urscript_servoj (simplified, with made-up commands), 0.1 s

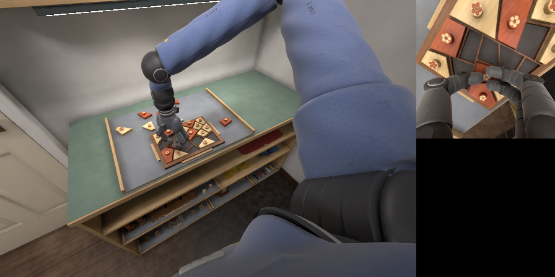R joints 118 34 -126 123 -62 9 -45, 636 -164 874, 0 0 -100, -78 -62 0, 4, tips 0 -16 159, 15 10 160, -15 12 161. Torso joints 618. Base. Camera 125 -46 1434, 59 -35 -73, -51 -86 0
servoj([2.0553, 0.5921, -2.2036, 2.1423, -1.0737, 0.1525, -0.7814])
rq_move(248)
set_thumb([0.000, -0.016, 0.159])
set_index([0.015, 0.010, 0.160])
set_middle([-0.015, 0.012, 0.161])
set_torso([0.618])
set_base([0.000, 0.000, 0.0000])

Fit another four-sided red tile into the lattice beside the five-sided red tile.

servoj([2.0485, 0.5917, -2.2056, 2.1386, -1.0714, 0.1483, -0.7843])
rq_move(254)
set_thumb([0.000, -0.013, 0.158])
set_index([0.015, 0.008, 0.159])
set_middle([-0.015, 0.009, 0.160])
set_base([0.000, 0.000, 0.0001])
